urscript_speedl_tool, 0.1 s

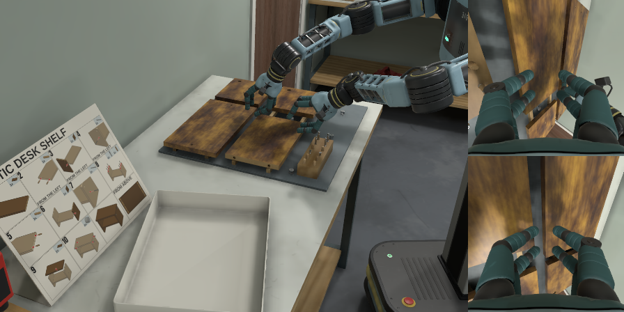R 75 793 1631, -43 88 18, -81 -47 35, 20, tips 19 -18 131, 19 18 131, -19 18 131, -19 -18 131. L 200 758 1471, -71 64 30, -59 -77 25, 36, tips 19 26 131, 19 -26 131, -19 -26 131, -19 26 131. Base. Camera 869, 0 52 86, 100 -1 0

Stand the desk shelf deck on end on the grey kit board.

speedl(in_tool([0.000, -0.015, 0.025, -0.01, -0.03, -0.02]), a=5) # right
rq_move(209) # right
set_thumb([0.000, 0.000, 0.000]) # right
set_index([0.000, 0.000, 0.000]) # right
set_middle([0.000, 0.000, 0.000]) # right
set_ring([0.000, 0.000, 0.000]) # right
speedl(in_tool([0.000, 0.000, 0.000, 0.00, 0.00, 0.00]), a=5) # left
rq_move(174) # left
set_thumb([0.000, 0.000, 0.000]) # left
set_index([0.000, 0.000, 0.000]) # left
set_middle([0.000, 0.000, 0.000]) # left
set_ring([0.000, 0.000, 0.000]) # left
set_base([0.000, 0.000, 0.00])
